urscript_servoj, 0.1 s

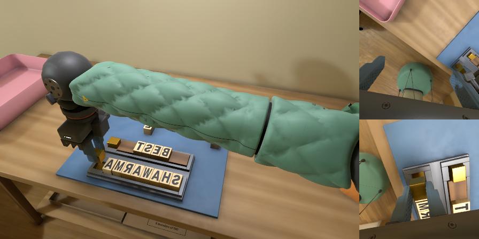R joints 40 36 -65 106 -130 91 -6, 660 -113 881, 0 0 -100, 91 -41 0, 23. L joints 72 38 -78 105 -104 94 -115, 754 116 1126, 0 0 -100, 0 -100 0, 110. Torso joints 896. Camera 271 -253 1305, 74 -12 -66, -15 -99 1
servoj([0.6931, 0.6274, -1.1384, 1.8430, -2.2731, 1.5922, -0.1006]) # right
rq_move(201) # right
servoj([1.2525, 0.6718, -1.3600, 1.8361, -1.8150, 1.6405, -2.0127]) # left
rq_move(0) # left
set_torso([0.896])

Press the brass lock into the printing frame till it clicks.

servoj([0.6862, 0.6253, -1.1439, 1.8297, -2.2801, 1.5781, -0.1065]) # right
rq_move(235) # right
